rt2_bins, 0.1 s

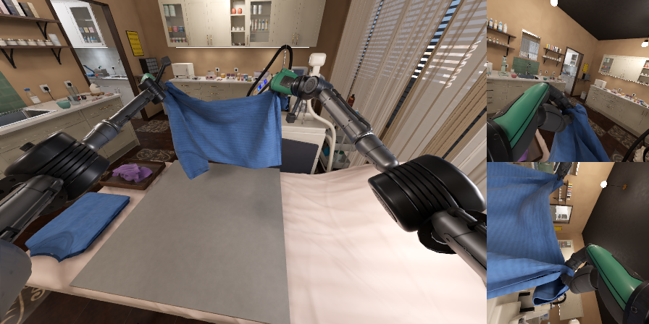R 795 -29 1350, 90 -1 -43, 21 89 42, 2, tips 17 43 122, 21 59 126, 4 59 125, -12 55 122, -28 56 109. L 799 460 1356, 90 -1 -43, -21 -88 -42, 2, tips 14 -41 123, 21 -57 125, 4 -59 125, -12 -55 122, -28 -56 109. Base. Head 8 35. Camera 90 13 1499, 81 11 -58, 14 -99 0

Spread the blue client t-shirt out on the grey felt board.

0 130 128 128 128 126 127 255 128 128 128 128 128 128 128 128 128 128 128 128 128 128 128 130 130 128 128 127 128 255 128 128 128 128 128 128 128 128 128 128 128 128 128 128 128 128 128 128 128 128
